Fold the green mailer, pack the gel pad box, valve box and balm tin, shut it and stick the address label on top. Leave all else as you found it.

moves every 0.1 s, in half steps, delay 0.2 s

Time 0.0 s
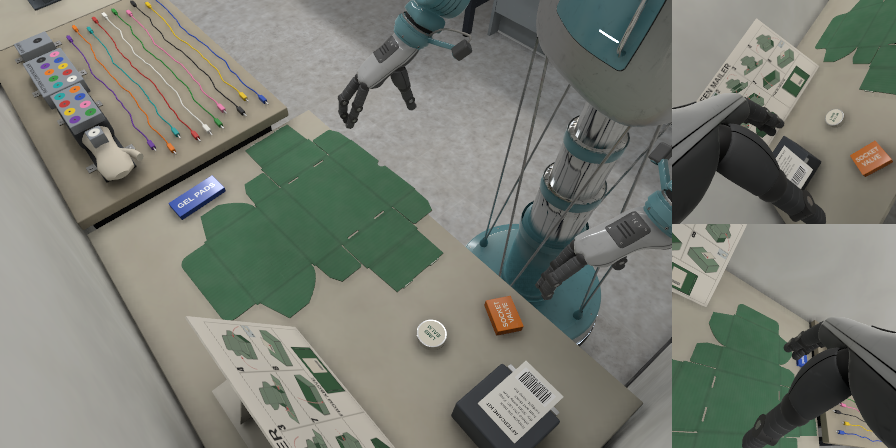C554 R506649416500600500404500472096t515488623i521606624m504606625e528580494 L574660336500600500596500528096t515512623i521394624m504394625e662635364

hold
B501497502
B502489508
B504478516
B507468524
B509459531
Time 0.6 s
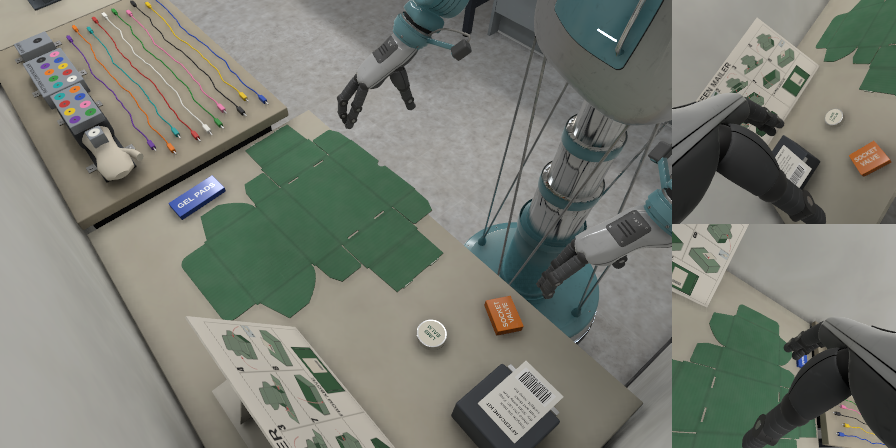C554 R506649416500600500404500471096t515488623i521606624m504606625e527580494 L575660337500600500596500529096t515512623i521394624m504394625e662635366

B511451537
B513444542
B514440545
B515437547
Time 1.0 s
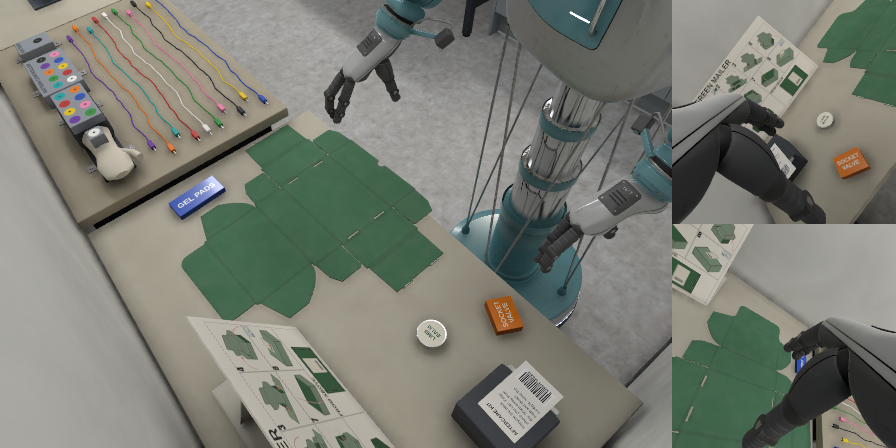C554 R499649422500600500408500461096t515488623i521606624m504606625e514580501 L576660350500600500592500539096t515512623i521394624m504394625e660635385

B515436548
B515437547
B514440545
B513445542
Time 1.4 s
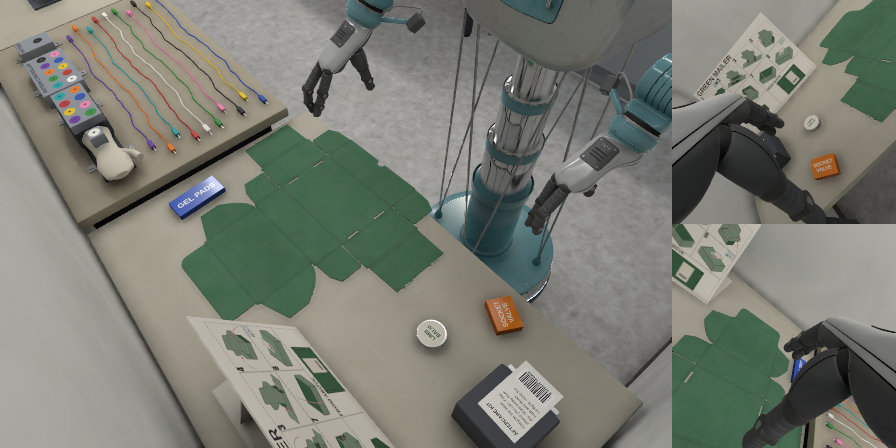C554 R488649429500600500414500448096t515488623i521606624m504606625e492580508 L575660369500600500586500552096t515512623i521394624m504394625e653635415

B511451538
B509459532
B507467525
B505477517
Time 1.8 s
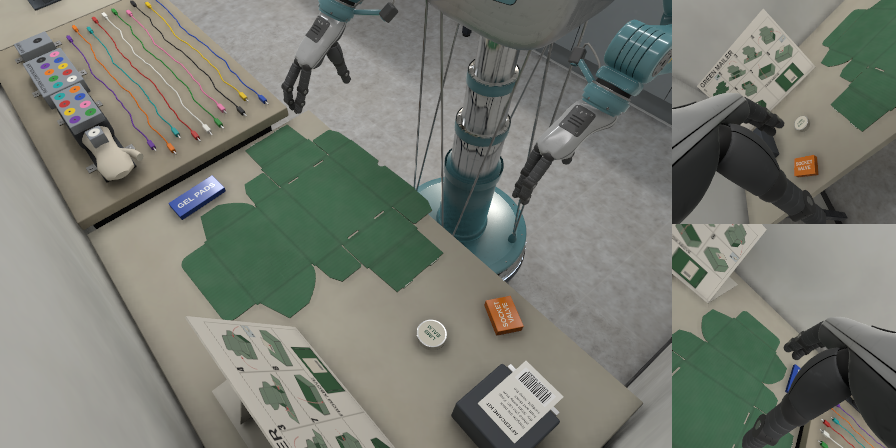C554 R479649433500600500422500438096t515488623i521606624m504606625e472580512 L572660385500600500578500562096t515512623i521394624m504394625e644635441

B503487509
hold
hold
hold
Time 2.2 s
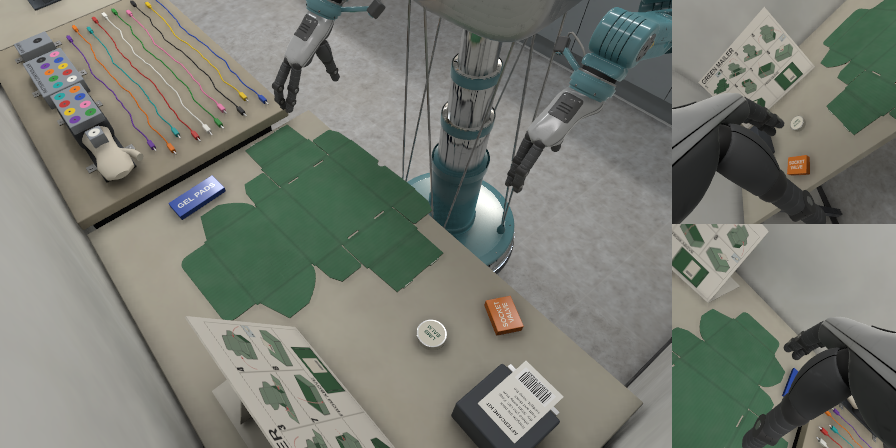C554 R475649434500600500424500434096t515488623i521606624m504606625e462580513 L570660390500600500576500566096t515512623i521394624m504394625e638635452

hold
hold
hold
hold
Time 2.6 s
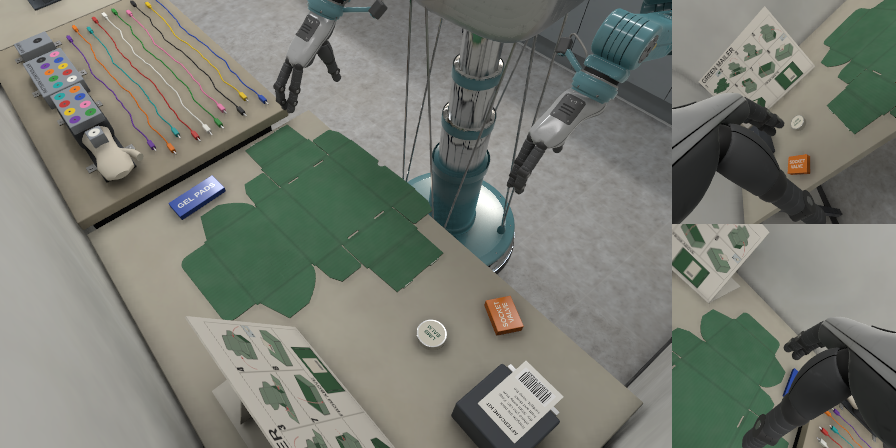C554 R476649434500600500424500435096t515488623i521606624m504606625e463580513 L571660390500600500576500565096t515512623i521394624m504394625e639635452

hold
R500506500 L500506500
R500516500e498514500 L500514500e509510493
R500526500e498526498 L500526500e514520490
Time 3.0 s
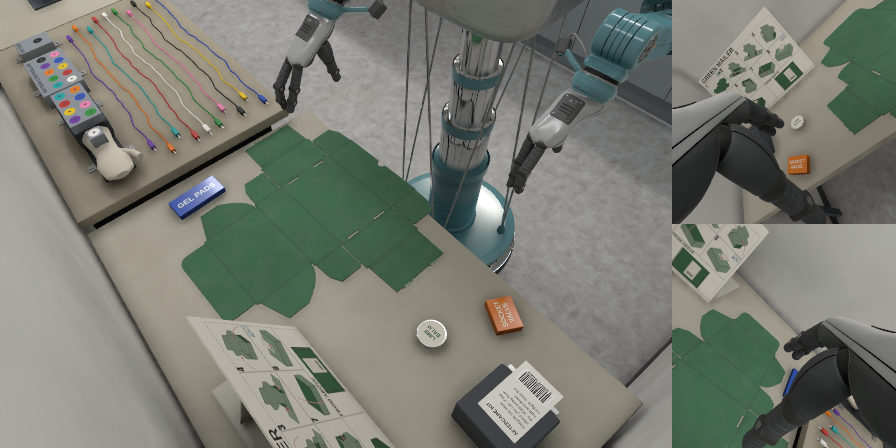C554 R476649434500600500424500435096t515488623i521606624m504606625e463580513 L571660390500600500576500565096t515512623i521394624m504394625e638635452

R500536500e496536497 L500536500e514530490
R500544500e496542497 L500546500e511534494
R500554500e498548498 L500554500e511536495
R500552500e498548498 L500552500e508536497
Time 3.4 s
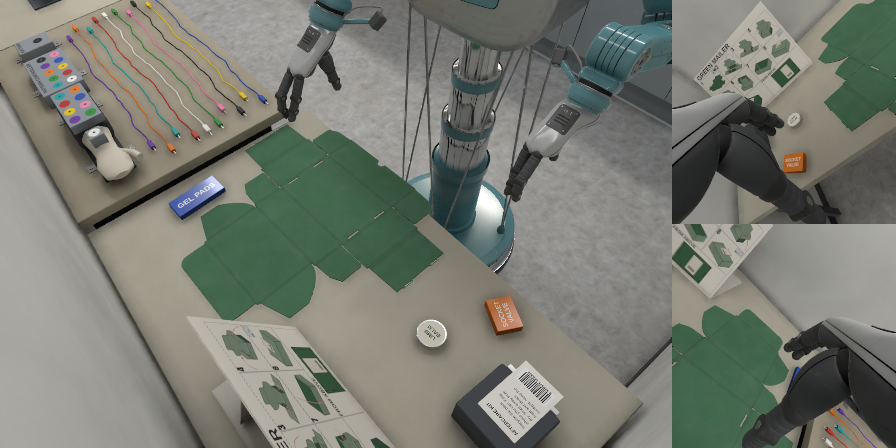C554 R475656434500600500424500435096t515488623i521606624m504606625e462585513 L571666390500600500576500565096t515512623i521394624m504394625e641639450

R500546500e496544497 L500546500e507536495
R500544500e494542497 L500542500e505538495
R500542500e494544497 L500542500e505538495
R500544500e494544497 L500542500e505538495
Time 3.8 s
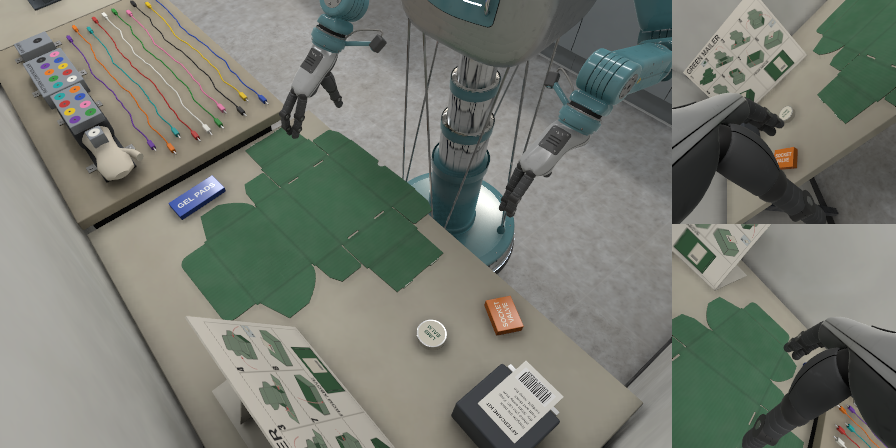C554 R475667434500600500424500435096t515488623i521606624m504606625e462595513 L571677390500600500576500565096t515512623i521394624m504394625e643647450

R500544500e494544497 L500544500e505538495
R500544500e494546497 L500544500e505538497
R498544500e494546497 L500544500e505538497
R498544500e492544497 L500544500e505538497
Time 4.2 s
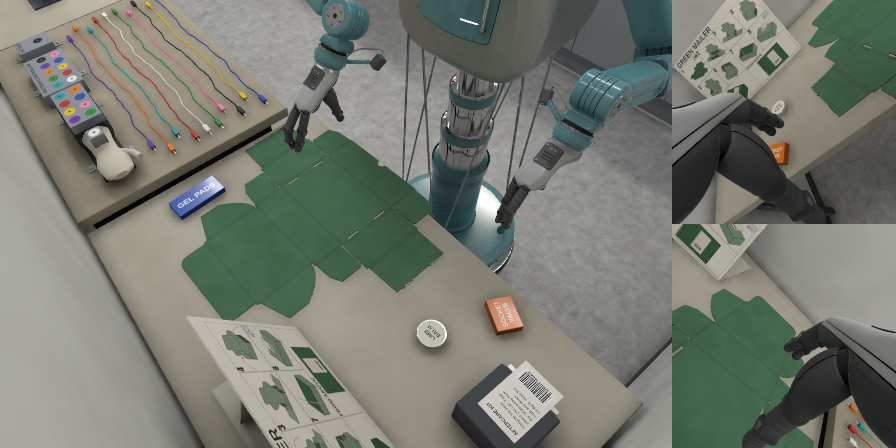C554 R476676434500600500424500435096t515488623i521606624m504606625e460604512 L571687390500600500576500565096t515512623i521394624m504394625e644655449

R500546500e492546497 L500546500e505538497
R500544500e492546497 L500544500e505538495
R500544500e492546497 L500544500e505538495
R500544500e493546495 L500544500e505536495
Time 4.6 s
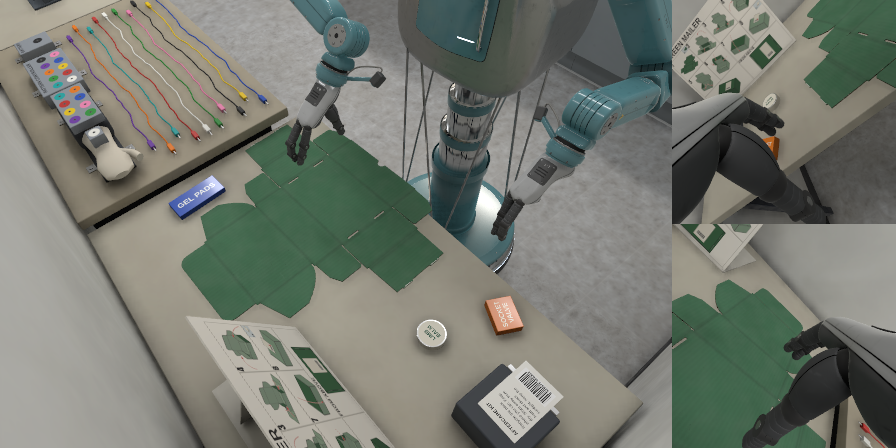C554 R475686434500600500424500435096t515488623i521606624m504606625e459614511 L571696390500600500576500565096t515512623i521394624m504394625e645663448

R500542500e493544495 L500542500e505536495
R500540500e491544495 L500540500e505534495
R500536500e490542497 L500536500e505534493
R500526500e490534497 L500528500e507528491
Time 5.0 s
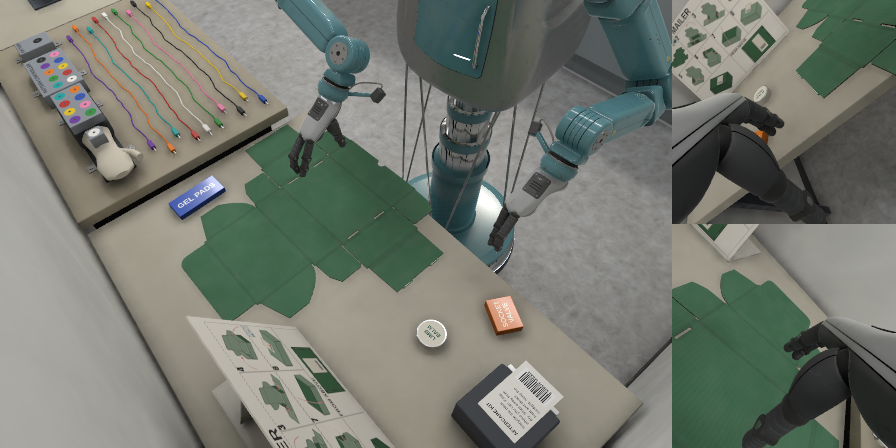C554 R475695434500600500424500435096t515488623i521606624m504606625e457624510 L571705390500600500576500565096t515512623i521394624m504394625e646671447

R502514500 L500516500e507514491
hold
hold
R500502500
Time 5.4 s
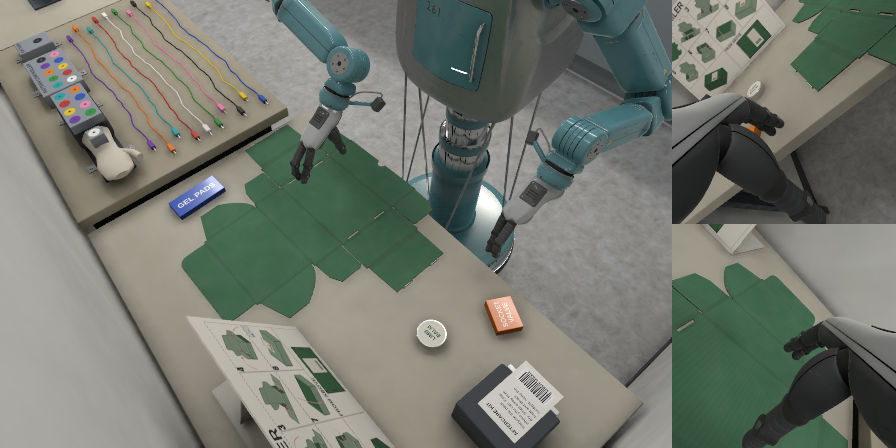C554 R475700434500600500424500435096t515488623i521606624m504606625e455631510 L571710390500600500576500565096t515512623i521394624m504394625e647677445

L500502500
hold
hold
Li499500500m500513500
Li496500500m500539491
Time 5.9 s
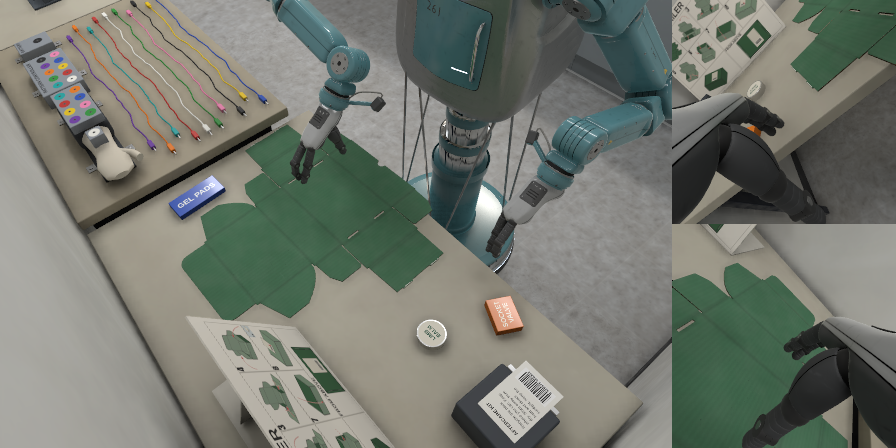C554 R475700434500600500424500435096t515488623i521606624m504606625e455631509 L571710390500600500576500565096t515512623i521394624m504394625e648676445

Li495500500m501556468
Li496500500m502545454
Lm502522461
hold
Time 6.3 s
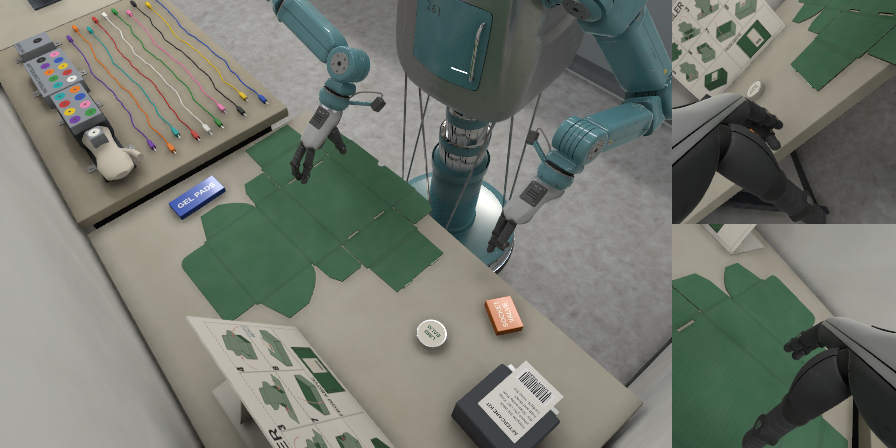C554 R475700434500600500424500435096t515488623i521606624m504606625e455631509 L571710390500600500576500565082t515512623i518394624m504435614e648676445

Lm500501493
hold
Lm500500499
Ri498500500m500487500
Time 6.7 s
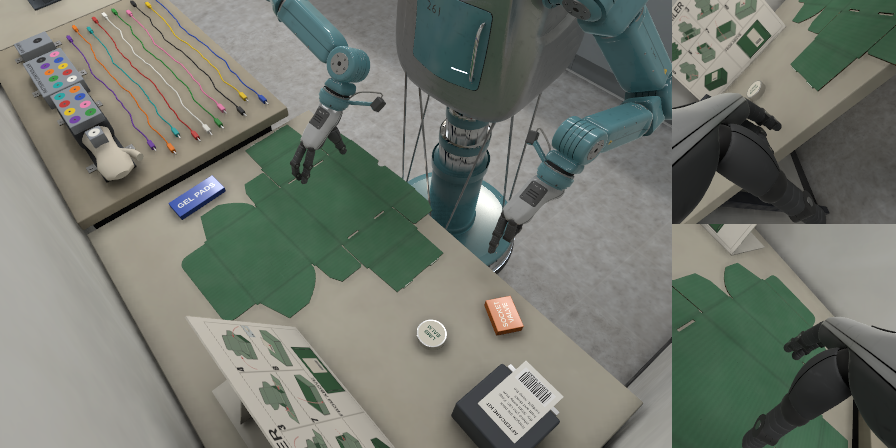C554 R475700434500600500424500435096t515488623i521606624m504606625e455631509 L571710390500600500576500565072t515512623i516395624m506456575e648676445

Ri496500500m500461491
Ri495500500m501444468
Rm502455454
Ri498500500m502478461
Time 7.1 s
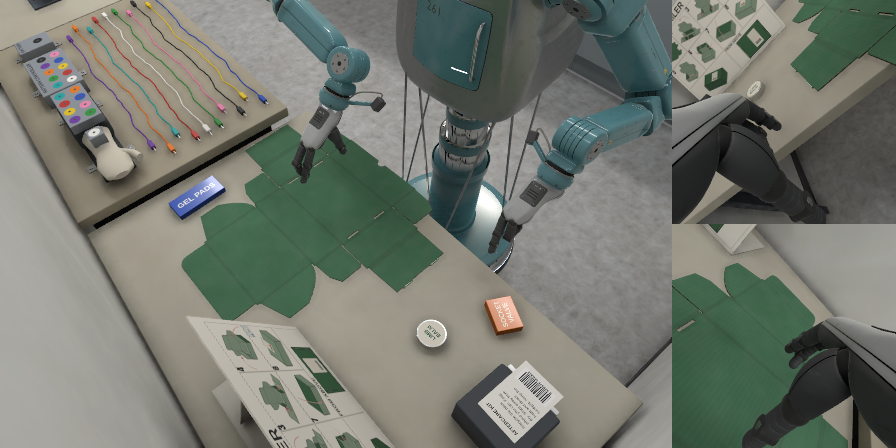C554 R475700434500600500424500435089t515488623i518605624m504578621e455631509 L571710390500600500576500565072t515512623i516395624m506456574e648676446

hold
Rm500499493
hold
R499500510498494502500t500504501i500496501m500500499 L489502505500504500500t500496501i499509501
